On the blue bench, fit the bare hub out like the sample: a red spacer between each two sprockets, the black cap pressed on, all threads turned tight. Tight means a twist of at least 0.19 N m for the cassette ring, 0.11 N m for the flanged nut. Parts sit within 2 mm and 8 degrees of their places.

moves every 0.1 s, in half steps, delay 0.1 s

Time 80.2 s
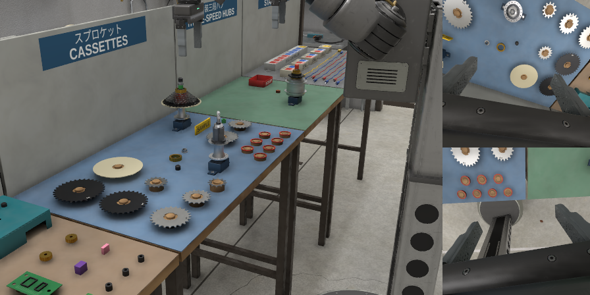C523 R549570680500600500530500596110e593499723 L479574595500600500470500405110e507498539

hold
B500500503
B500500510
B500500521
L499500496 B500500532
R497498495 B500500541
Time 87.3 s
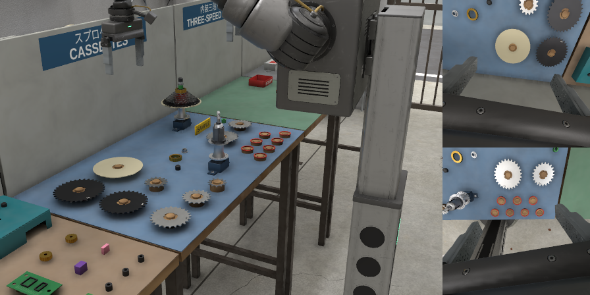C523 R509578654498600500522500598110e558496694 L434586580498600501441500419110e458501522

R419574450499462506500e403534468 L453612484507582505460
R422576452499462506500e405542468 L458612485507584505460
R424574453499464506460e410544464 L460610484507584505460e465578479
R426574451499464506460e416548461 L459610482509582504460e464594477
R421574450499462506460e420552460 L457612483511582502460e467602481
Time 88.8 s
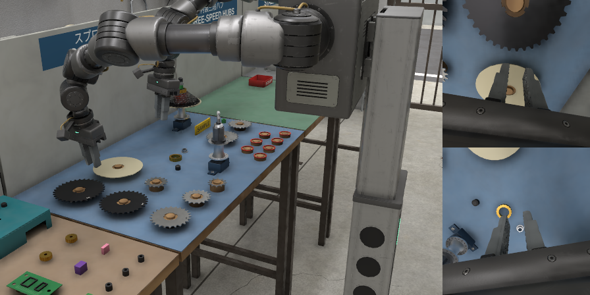C523 R451634617490599490432500573022e502532658 L410649570510598514418500557022e445552521

R433566455497466505500
R442556461497472505500
R457542471497484503500e485564452
R469528482e493554467
R486516493
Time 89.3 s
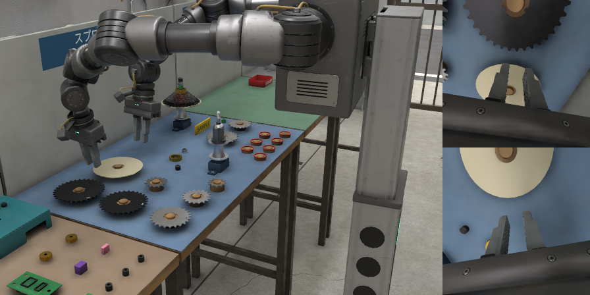C523 R436648608491599486417500556022e495549641 L410649570510598514418500557022e445552521

hold
hold
hold
R497522497 L500520502
R497544495 L501542504
R496556493e499556476 L501554506
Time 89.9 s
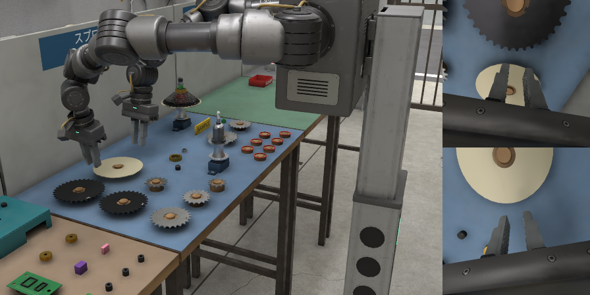C523 R435650607490598486417500556022e495553638 L410650570510598514418500557022e445552521

R495546497 L501548504
R497534497 L503536503
R499522496 L503522503
R499512494 L505512505
R497506495 L505504505
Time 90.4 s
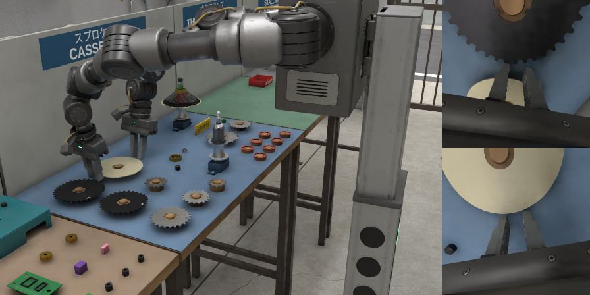C523 R434661606490598485417500556022e495563633 L410661571510598514418500557022e446561525

R492500492 L506502509
R494500489 L506500511
R495500489 L506500511
R497500488
L506500511
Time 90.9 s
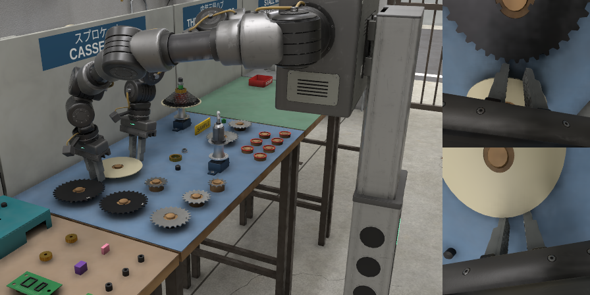C523 R433662605490599487418500557022e495565630 L411661572509599513417500556022e447561526

hold
hold
R497496488 L506496511
R498490490 L507490513
R500472492 L509472514
R507452494 L514452517
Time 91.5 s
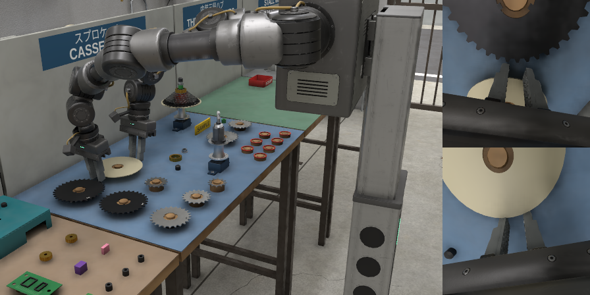C523 R433661605491599487418500557022e495564630 L411661572509599513418500557022e446561526

R519434504 L528434525
R534424513498496500500 L542424534503498497500
R542420522496494501500 L554422541503496497500
R544420523496492501500 L557422543
R546422523e524432573 L558422542504496499500
